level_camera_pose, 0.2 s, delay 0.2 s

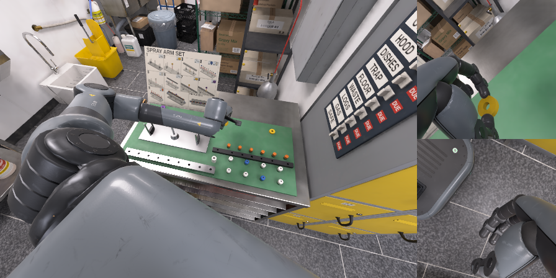R 272 917 -273, -40 62 -67, 31 78 54, 32, tips 17 23 124, 26 71 125, 6 71 124, -15 71 121. L 77 578 463, -1 100 1, -36 1 -93, 12, tips 17 -26 107, 26 -65 109, 6 -45 65, -13 -42 58. Base. Head 31 57. Camera 1559, 0 84 54, 100 0 0
R568729182460562433531578554032t500500500i500500500m500500500r500500500 L519645366499600501464501407012t500500500i500500500m500500500r500500500 B500500500 E500500

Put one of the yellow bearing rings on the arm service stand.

R568729182460562433531578554031i500500499m500499500 L496638364499600501468500405000t501498499i500505498r500501501
